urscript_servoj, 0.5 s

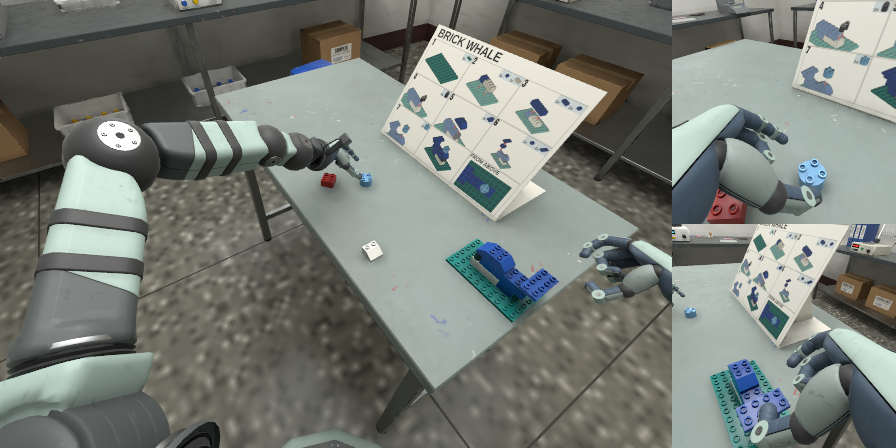R joints 153 83 37 122 38 -10 -26, 470 -238 943, 4 70 -71, 100 -4 2, 28, tips 13 11 91, 13 67 91, 5 37 62, -8 34 56. L joints 112 33 44 78 10 3 2, 698 163 860, 25 -66 -71, -93 -37 1, 35, tips 12 -6 104, 13 -72 105, 5 -37 62, -8 -34 55. Torso joints 603. Base. Camera 128 23 1332, 62 21 -76, 32 -95 0
servoj([2.6748, 1.4423, 0.6506, 2.1336, 0.6672, -0.1695, -0.4479]) # right
rq_move(166) # right
set_thumb([0.013, 0.011, 0.091]) # right
set_index([0.013, 0.067, 0.091]) # right
set_middle([0.005, 0.037, 0.062]) # right
set_ring([-0.008, 0.034, 0.056]) # right
servoj([1.9526, 0.5822, 0.7626, 1.3700, 0.1831, 0.0509, 0.0322]) # left
rq_move(144) # left
set_thumb([0.012, -0.006, 0.104]) # left
set_index([0.013, -0.072, 0.105]) # left
set_middle([0.005, -0.037, 0.062]) # left
set_ring([-0.008, -0.034, 0.055]) # left
set_torso([0.603])
set_base([0.000, 0.000, 0.0000])

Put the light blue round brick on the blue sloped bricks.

servoj([2.6798, 1.4637, 0.6868, 2.1770, 0.7110, -0.0900, -0.3494]) # right
rq_move(165) # right
set_thumb([0.013, 0.012, 0.091]) # right
servoj([1.8959, 0.5537, 0.7664, 1.3383, 0.1552, 0.0943, 0.0424]) # left
set_thumb([0.013, -0.006, 0.104]) # left
